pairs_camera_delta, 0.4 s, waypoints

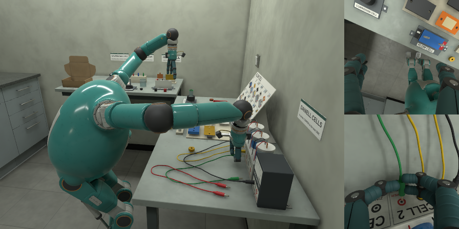R 257 172 941, 7 80 60, 10 -60 79, 3, tips 0 -11 128, 12 8 129, -12 10 130. L 0 -252 1440, -1 93 37, 22 36 -91, 126, tips 0 75 145, 12 -74 147, -12 -74 147. Base. Camera 535, 0 -93 -37

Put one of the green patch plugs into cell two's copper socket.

R: position x=+8 y=+4 z=+0 rotation rx=-0.1 ry=+1.0 rz=+1.3 grip=-3 thumb thumb_x=+0 thumb_y=+19 thumb_z=-14 index index_x=+0 index_y=-16 index_z=-10 middle middle_x=+0 middle_y=-18 middle_z=-11 | L: position x=+0 y=-1 z=+0 rotation rx=-0.1 ry=+0.1 rz=-0.4 | base forward=+0 left=+0 turn_left=+0.0
